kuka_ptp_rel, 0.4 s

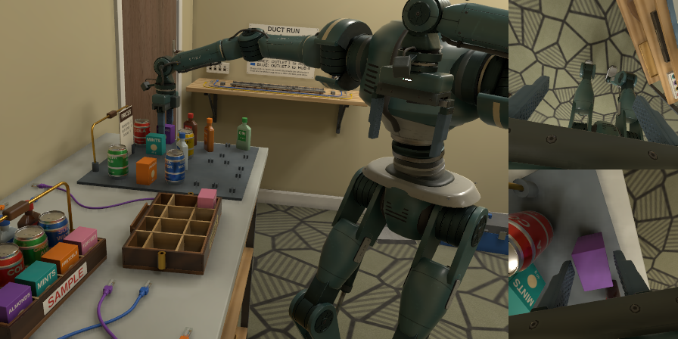R joints 78 89 -106 44 -69 72 7, 244 -766 878, 0 1 -100, -83 -56 -1, 52. L joints 107 46 -84 127 -69 97 -97, 321 145 1092, 0 0 -100, 0 -100 0, 110. Torso joints 410. Base. Camera 1029 528 1304, -64 -68 -35, -75 66 6

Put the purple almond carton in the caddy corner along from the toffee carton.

R: PTP_REL {A1 -0.19, A2 -0.67, A3 -0.11, A4 -1.20, A5 0.53, A6 0.65, A7 -0.58}
R: GRIP(49.4)
